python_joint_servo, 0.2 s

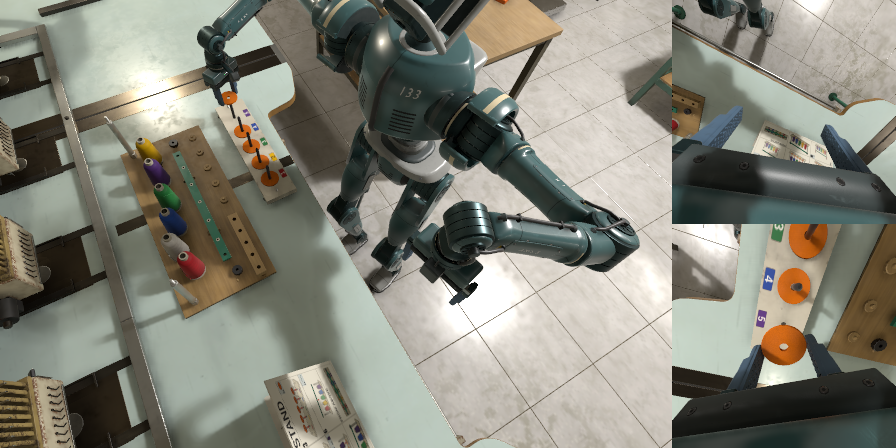R joints 90 106 -108 108 -96 73 -102, 271 -536 127, 1 0 -100, 97 26 1, 58. L joints 122 75 -95 112 108 -111 40, 362 359 385, 0 0 -100, 0 100 0, 110. Torso joints 475. Base. Camera 673 399 1068, -33 -32 -89, -74 68 3
right.servo_j([1.567, 1.850, -1.878, 1.889, -1.668, 1.270, -1.778])
right.gripper.move(0.058)
left.servo_j([2.123, 1.305, -1.653, 1.949, 1.886, -1.931, 0.696])
left.gripper.move(0.110)
torso.move(0.475)
base.move(0.000, 0.000, 0.000)

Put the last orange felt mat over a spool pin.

right.servo_j([1.540, 1.828, -1.915, 1.871, -1.683, 1.213, -1.768])
right.gripper.move(0.056)
